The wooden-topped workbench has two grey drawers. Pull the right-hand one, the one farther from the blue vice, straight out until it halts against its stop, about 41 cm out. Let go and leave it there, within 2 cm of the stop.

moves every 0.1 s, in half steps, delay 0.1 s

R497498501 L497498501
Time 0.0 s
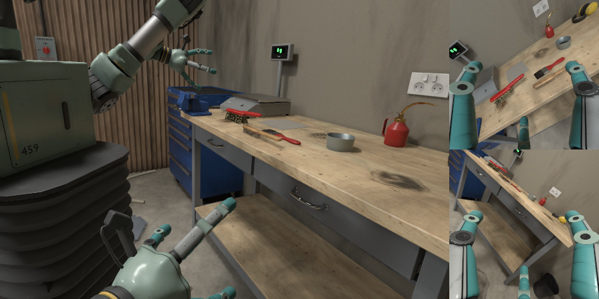C519 R497569335552507585586491449142t500418647i571541647m429541647e410538253 L486511522590530532533500406142t500582647i571459647m429459647e475460458

R497496501
L497502501
Re502502501 L497506501e506512496
L497510501e504516495
Re503508499 L498514499e505522493
Re501508498 L498516499e505524493
Re501510498 L498520499e506528496
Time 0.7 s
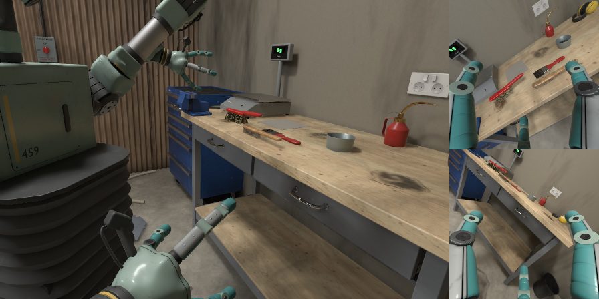C519 R497569335552507585586491449142t500418647i571541647m429541647e410538252 L486513522590530532533500406142t500582647i571459647m429459647e474462459

Re501510498 L497524501e506532496
Re501512498 L497528501e506536496
Re499512497 L496534500e506540496
Re499514497 L497536501e504544495
Re499516497 L497538501e504546495
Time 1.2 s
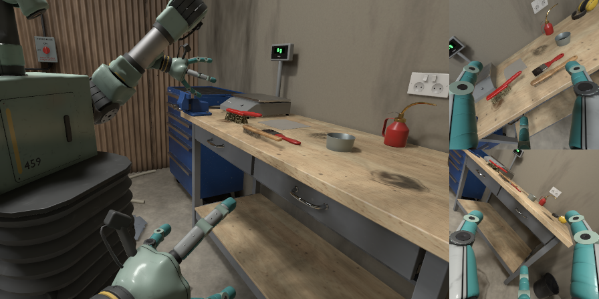C519 R497569335552507585585491449142t500418647i571541647m429541647e409541252 L486519522590530532533500406142t500582647i571459647m429459647e475469459

R500494500e499516497 L497540501e504548495
Re498516499 L497544501e506550496
Re498518499 L497546501e506552496
Re498518499 L497548501e505554498
R497496501e498518499 L498550499e505554498
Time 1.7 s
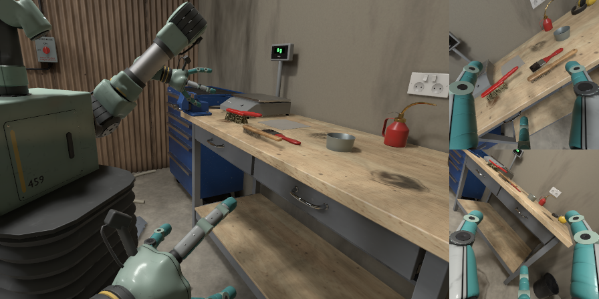C519 R497569335552507585585491449142t500418647i571541647m429541647e408544251 L486529522590530532533500406142t500582647i571459647m429459647e475479459

Re497518501 L498552499e504554500
Re497518501 L497554501e504554500
Re497518501 L497554501e504556500
Re497518501 L497554501e504556500
Re497518503 L498552499e507556498
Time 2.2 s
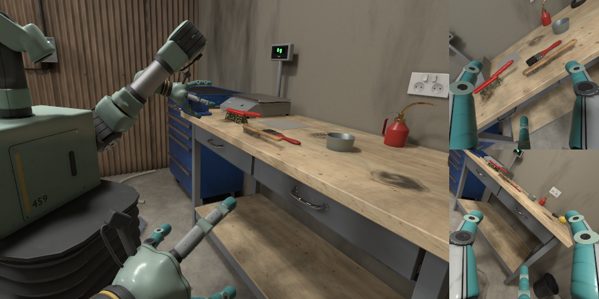C519 R497569335552507585586491449142t500418647i571541647m429541647e407548251 L486542522590530532533500406142t500582647i571459647m429459647e475490459

Re497518503 L498548499e505554498
Re499518504 L497546501e506552496
Re499518504 L497546501e503552497
Re498518506 L497548501e503554497
Re498518506 L497548501e504554495
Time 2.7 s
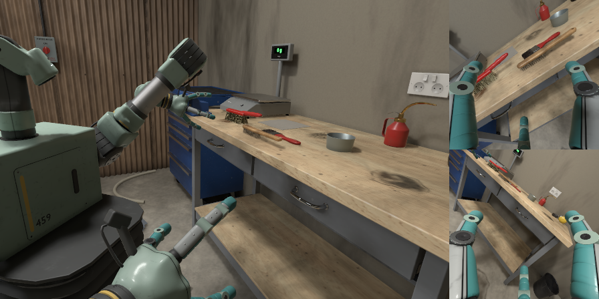C519 R497569335552507585586491449142t500418647i571541647m429541647e406552251 L486553522590530532533500406142t500582647i571459647m429459647e475502459

Re498518506 L498546499e504556495
R497498501e498518506 L498544499e505554493
Re497518507 L498540499e505552493
Re497520507 L497538501e505550493
Re497518507 L497534501e505548493
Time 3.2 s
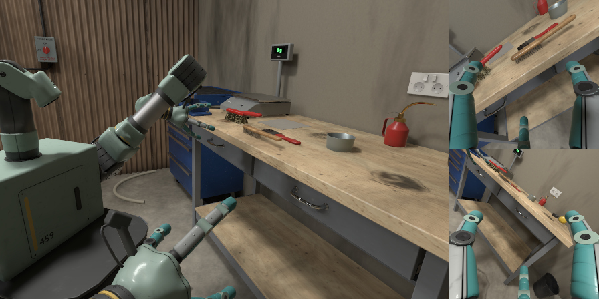C519 R497569335552507585586491449142t500418647i571541647m429541647e404556253 L486564522590530532533500406142t500582647i571459647m429459647e475513459

Re500516506 L497532501e505542493
Re500514506 L498528499e504536495
Re500512504 L497526501e503530497
Re500510504 L497522501e503526497
R497500501 L497518501e505522498
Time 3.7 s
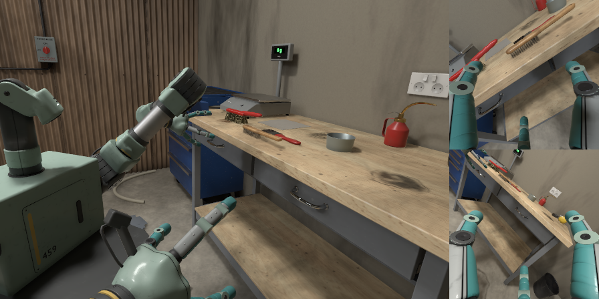C519 R497569335552507585586491449142t500418647i571541647m429541647e403560254 L486572522590530532533500406142t500582647i571459647m429459647e475522458

L498512499e505518498
L498508499e505512498
Le503508497
hold
hold
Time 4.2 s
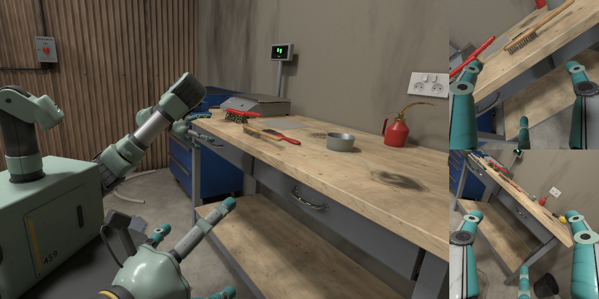C519 R497569335552507585586491449142t500418647i571541647m429541647e403561254 L486575522590530532533500406142t500582647i571459647m429459647e475525458

hold
R511504517494500493500t500504500i497498500m503498500
R523510536487502484500t500512500i490494500m510494500e537492514
R539520562479504477500i490494500m510494500e560492523 L499500502
R547526578475504471500t500510500i491495500m509495500
R553530586473504469500t500507499i491495499m509495499
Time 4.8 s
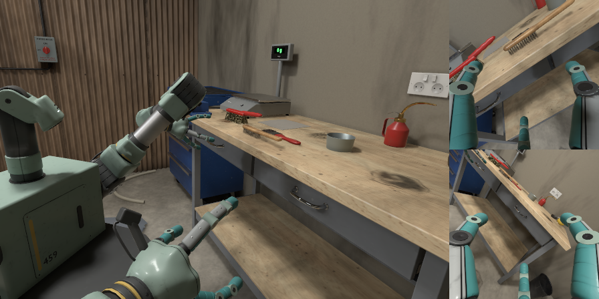C519 R501571340553509584584481449128t500428647i562536647m438536647e408560257 L486575522590530532533500406142t500582647i571459647m429459647e475525458

R556530590472506468500t500506500i491495500m509495500
R555530592472506468500t500505500i491495500m509495500
R556530594472506468500t500506500i490494500m510494500
R558532595472506466500t500507500i490494500m510494500
R558532595472506466500t500508500i490494500m510494500
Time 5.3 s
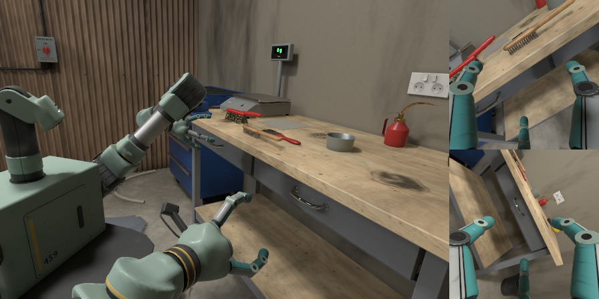C519 R514578360559513580574451454102t500438647i550529647m450529647e429563265 L486575522590530532533500406142t500582647i571459647m429459647e475525458

R557532597472506468500t500508500i491495500m509495500
R557532597472506468500t500508500i496498500m504498500
R559532597472506468500t500508500i496498500m504498500
R560534596472506468500t500508500e580520594
R560534596472504468500t500502500i494497499m506497499e573516600
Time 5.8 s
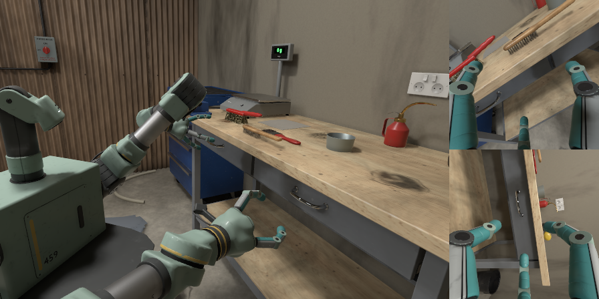C519 R528586382565515574556425466078t500450647i539523647m461523647e449568282 L486575522590530532533500406142t500582647i571459647m429459647e475525458

R560532596472504466500t500512498i483490496m517490496e566520602
R561532594472506466500t500503499i497498499m503498499e561522609
R561530592473506469500t500502500i504502501m496502501e554520612
R560528591472506468500
R561528587472506468500
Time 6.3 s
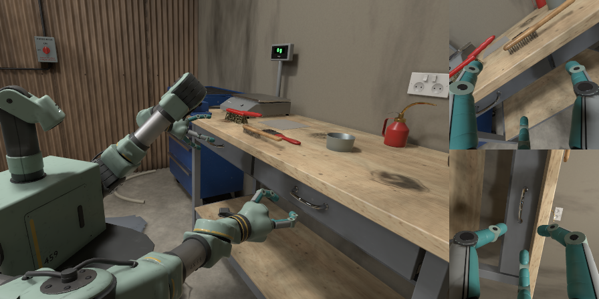C519 R543594404572513569533407483060t500458646i531518646m469518646e464571306 L486575522590530532533500406142t500582647i571459647m429459647e475525458

R557524581473506469500
R553520569478504474500
R543514555482504480500
R534508539487504484500
R517504522493502491500e505510543
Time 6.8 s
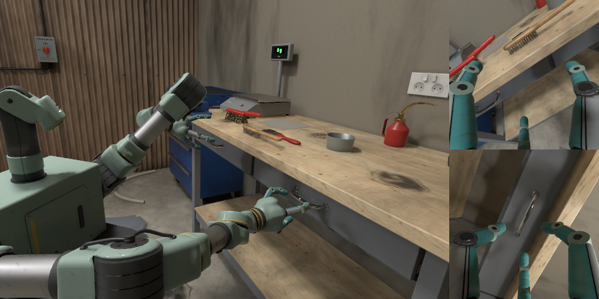C519 R556600422576509564512401501069t500457646i537521647m463521647e470578329 L486575522590530532533500406142t500582647i571459647m429459647e475525458

hold
hold
hold
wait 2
R498496499
R505494504t500505500i495497500m505497500
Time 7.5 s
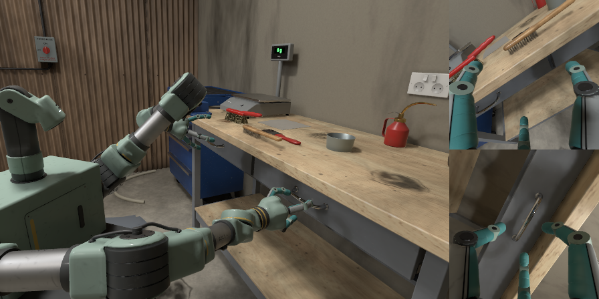C519 R559601425577509563508400504069t500457646i537521647m463521647e471578334 L486575522590530532533500406142t500582647i571459647m429459647e474525458

R518492513
R532494523t500505500
R541496528t500505500i495497500m505497500
R541498528t500505500i495497500m505497500
R537500527t500505500i495497500m505497500
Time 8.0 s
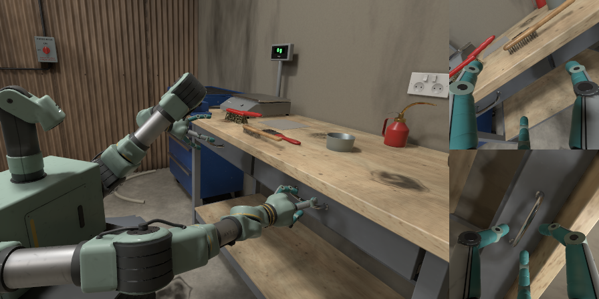C519 R565600429577509563508400504056t500463647i531518647m469518647e471581341 L486575522590530532533500406142t500582647i571459647m429459647e475525458

R528500523t500505500i495497500m505497500
R520502516t500505500i495497500m505497500
R511502511t500505500i495497500m505497500
R504502506500502500500t500505500i495497500m505497500
Rt500505500i495497500m505497500
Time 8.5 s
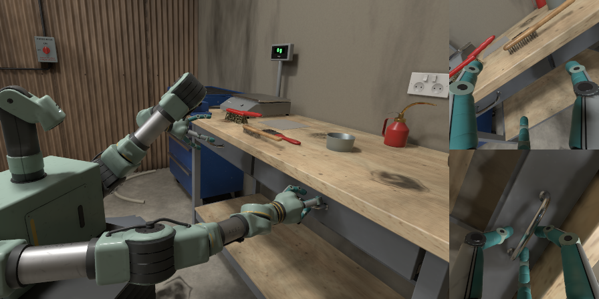C519 R571602434577509563508400504040t500471646i524514647m476514647e471588352 L486575522590530532533500406142t500582647i571459647m429459647e474525458

R498496499t500505500i495497500m505497500
Rt500505500i495497500m505497500
Rt500505500i495497500m505497500
Rt500505500i495497500m505497500
Rt500505500i495497500m505497500
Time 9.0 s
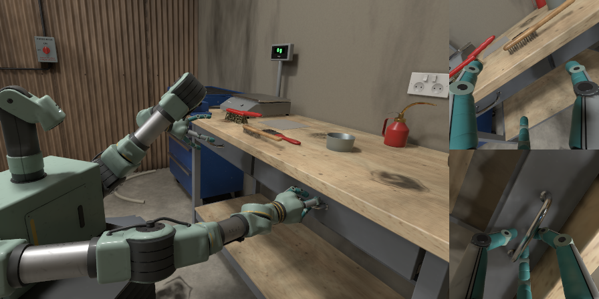C519 R572602434577509563508400504024t500479647i517510647m483510647e470588354 L486575522590530532533500406142t500582647i571459647m429459647e474524458

Rt500505500i495497499m505497499
Rt500505500i495497499m505497499
R494494498t500505500i495497500m505497500
R493492497t500505500
Rt500505500i496498500m504498500
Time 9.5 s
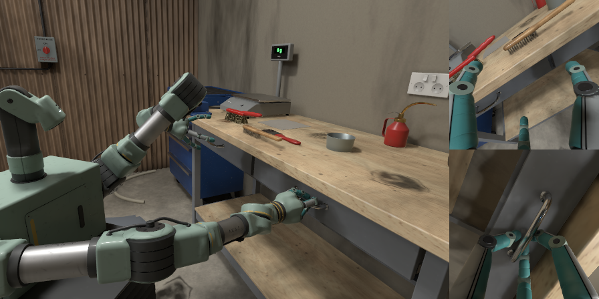C519 R571602434577509563508400504009t500486647i510506647m490506647e470588354 L486575522590530532533500406142t500582647i571459647m429459647e474524458

Rt500505500i495497500m505497500
Rt500505500i495497500m505497500
Rt500505500
Rt500502499i496498498m504498498
Rt500505498i492496496m508496496
hold
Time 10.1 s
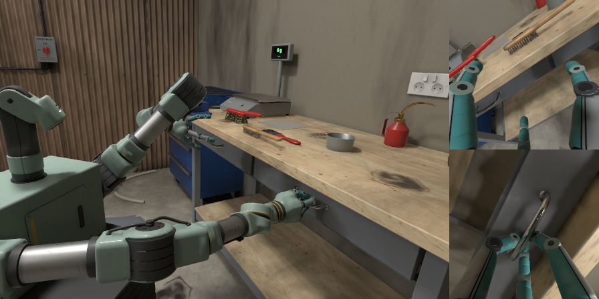C519 R571601434577509563508400504000t500491647i507504648m493504648e470587353 L486575522590530532533500406142t500582647i571459647m429459647e474525458

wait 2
R493496497
R485496494
R480494490i493496496m507496496
R477494487
R473494486t500514492i482490488m518490488
R467494481t500525484i470483475m530484475
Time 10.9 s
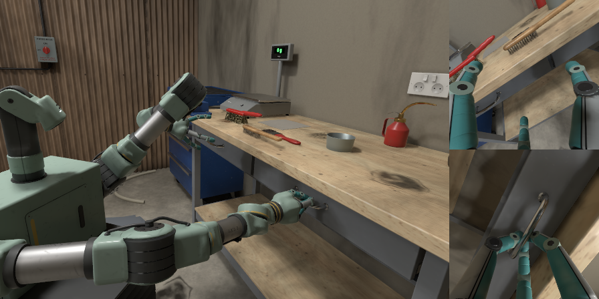C519 R569601433577509563508400504000t500491648i506503648m494503648e471585349 L486575522590530532533500406142t500582647i571459647m429459647e474524458

R454494476499500502500t500531478i465479465m536480465
R434494466496502505500m535480466e497440441
R416492455494504511500e487408437
R400492447489506517500i466481467e478386440
R392494442487508523500e466376449
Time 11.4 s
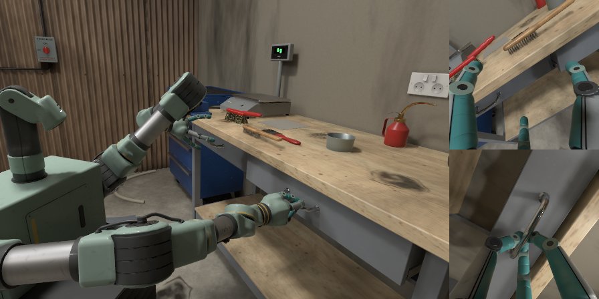C519 R559602428578512561510401506000t500492647i504502647m495501647e471575338 L486575522590530531533500406142t500582647i571459647m429459647e474524458

R383494436484510524500e456372458
R380494433483512523500
R378494432482512525500
R380494433482512525500
R380496433482510525500e428390492
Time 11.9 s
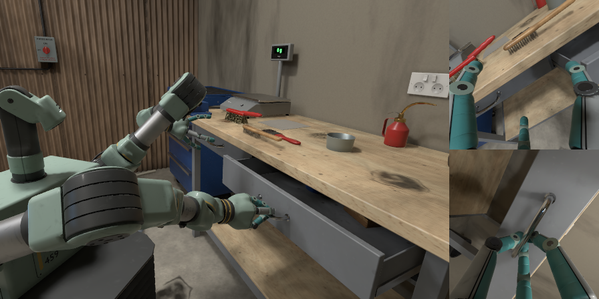C519 R534602415579532553528405515000t500492647i505502647m495502647e461548328 L486575522590530532533500406142t500582647i571459647m429459647e474524458

R380496433482510525500e421394500
R380496433482510525500e414398506
R382496434483510523500e411406509
R387496436483510523500e410414513
R394496441481508521500e409422515
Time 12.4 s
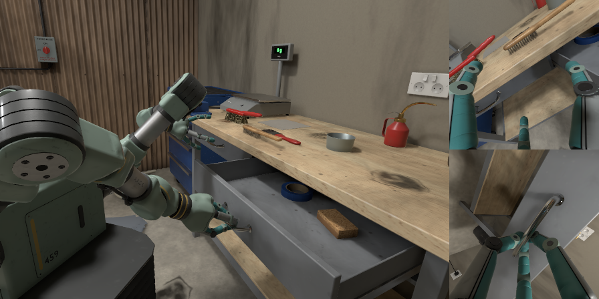C519 R508603400574553541546415525000t500492647i505502647m495502647e443525327 L486575522590530532533500406142t500582647i571459647m429459647e475525458

R404496444484508520500e413434514
R414496450485508518500e428452503
R425496456488506515500e447468488
R437496463491504512500e461480479
R450496468495502509500e472488477
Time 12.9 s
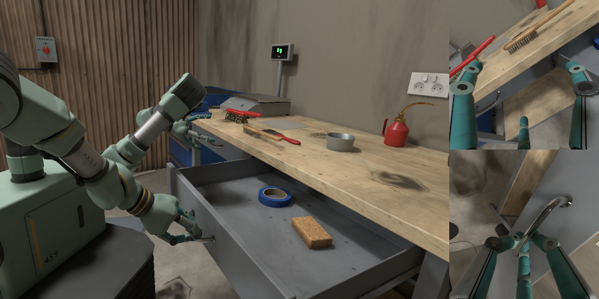C519 R487603389568567530559426532000t500492647i505502647m495502647e426511328 L486575522590530532533500406142t500582647i571459647m429459647e475525458

R461496474496502505500e484496475
R469494480e495502473
R476496484e498504476
R480494486e496502481
R482496487
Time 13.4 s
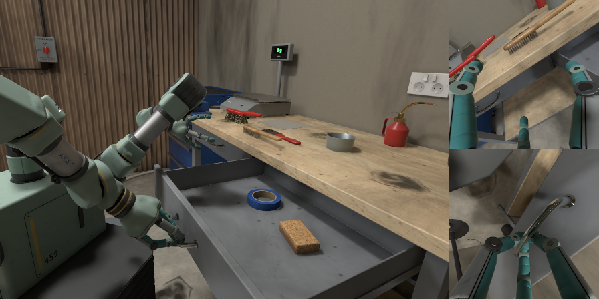C519 R478603384566570527562429534000t500493647i505502647m496503647e423510323 L486575522590530532533500406142t500582647i571459647m429459647e475525458

R481494488
R483494489t500527480
hold
hold
hold
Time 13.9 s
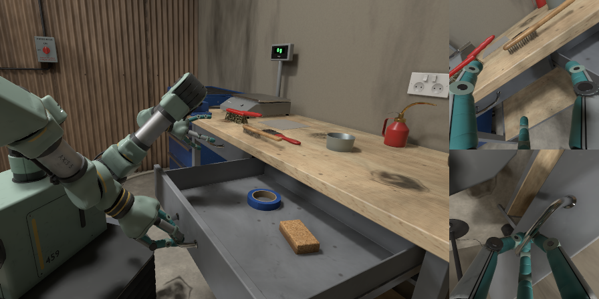C519 R478603384566570527562429534000t500494646i505503647m496505647e423511321 L486575522590531531533500406142t500582647i571459647m429459647e474524458

R483492489t500516490i478487484m521486484
R481490488t500501499i498499499m502498499
R475482486t500499500i501500500m499500500
R469474486t500497500i501500499m498499499e471490480
R463458486t500497500i501498498m497498499e462490464
R457446484t500495498i502497496m495499497e455494449
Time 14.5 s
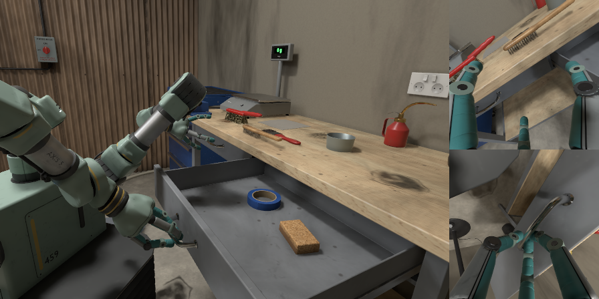C519 R475601382566570527562429533011t500490648i511512650m494513649e420509320 L486575522590530531533500406142t500582647i571459647m429459647e474524458

R457432484t500486499i510501496m486503497e444494438 L498498499
R461422485t500479500i518508498m480506499e439500434
R463412486t500475500i522512500m476509500e443506431
R464412488t500473501i524513501m475511501e455512434
R468426488t500473500i524514500m475513500e474516443
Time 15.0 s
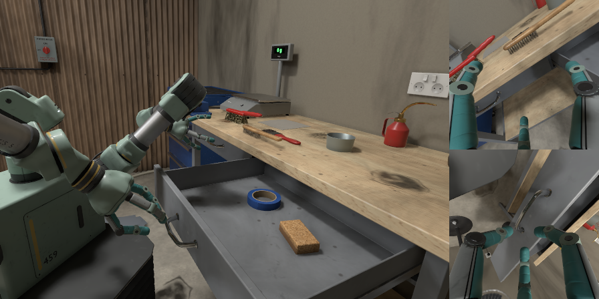C519 R465584378566570527562429533049t500466647i527516646m473516647e407508306 L486575522590530532533500406142t500582647i571459647m429459647e475525458

R476446491t500473500i525514500m475514500e490518458
R485468494t500480499i520512499m480512499e501514475
Re502508490
Ri506504500
R498498499t500498500
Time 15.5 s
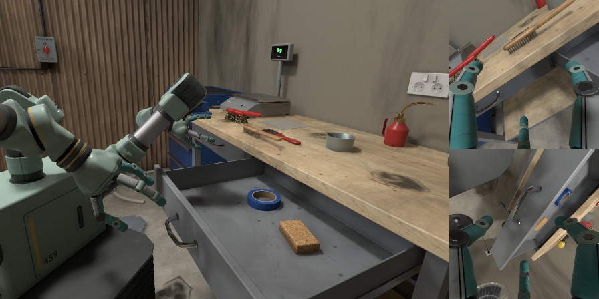C519 R462575377566570527562429534115t500434646i556533646m443533647e403511298 L486575522590530532533500406142t500582647i571459647m429459647e475525458

Rm499500500
hold
hold
R501500498
hold
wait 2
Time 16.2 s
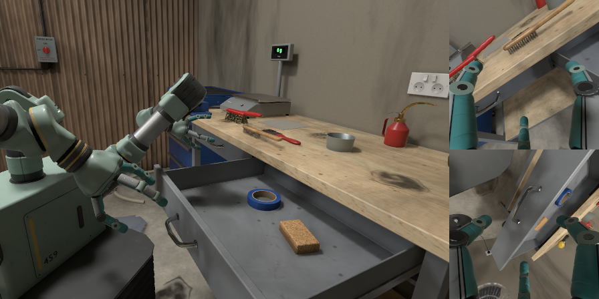C519 R462576377566570527562429533119t500432646i558534647m442534646e404511298 L486575522590530532533500406142t500582647i571459647m429459647e475525458

R498498499
hold
hold
hold
hold
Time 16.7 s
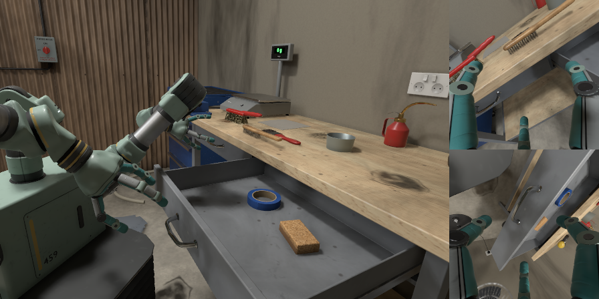C519 R462576377566570527562429533119t500432646i558534647m442534646e404511298 L486575522590530532533500406142t500582647i571459647m429459647e475525458

hold
hold
hold
hold
hold
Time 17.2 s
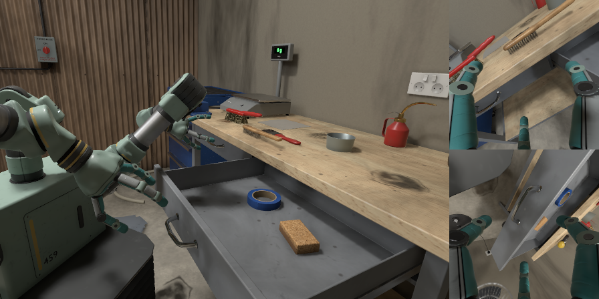C519 R462576377566570527562429533119t500432646i558534647m442534646e404511298 L486575522590530532533500406142t500582647i571459647m429459647e475525458

done
